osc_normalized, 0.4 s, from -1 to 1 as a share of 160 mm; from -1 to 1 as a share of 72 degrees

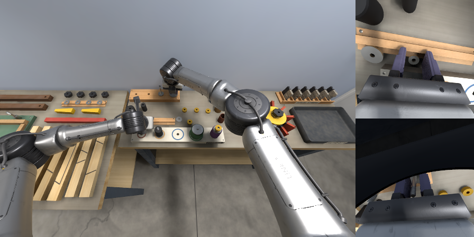R 698 21 917, 25 -2 -97, -9 -100 0, 20. L 515 154 886, 46 0 -89, 0 -100 0, 35. Base. Head 0 61. Camera 225 0 1451, 49 0 -87, 0 -100 0

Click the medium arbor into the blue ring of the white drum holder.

[-0.003, -0.002, -0.048, 0.000, -0.002, 0.000, 1.00, 0.002, 0.000, -0.031, 0.000, -0.004, 0.001, 0.70, 0.000, 0.000, 0.000, 0.000, 0.000]
